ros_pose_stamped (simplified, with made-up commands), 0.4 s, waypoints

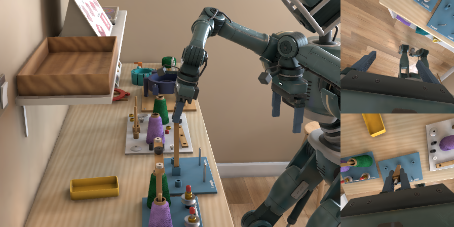R 528 -22 215, 26 -6 -96, -21 -98 0, 15. L 307 286 301, 0 0 -100, 0 -100 0, 110. Base. Camera 962 1451 830, -25 -90 -36, -96 27 0
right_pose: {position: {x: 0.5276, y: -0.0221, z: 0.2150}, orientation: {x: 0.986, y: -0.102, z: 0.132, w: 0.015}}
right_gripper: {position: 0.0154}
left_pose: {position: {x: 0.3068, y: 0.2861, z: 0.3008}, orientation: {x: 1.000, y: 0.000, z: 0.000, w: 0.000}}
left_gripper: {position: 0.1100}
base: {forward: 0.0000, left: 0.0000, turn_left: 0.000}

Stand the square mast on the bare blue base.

right_pose: {position: {x: 0.5279, y: -0.0223, z: 0.2050}, orientation: {x: 0.986, y: -0.102, z: 0.133, w: 0.015}}
right_gripper: {position: 0.0089}
base: {forward: -0.0001, left: 0.0003, turn_left: 0.000}
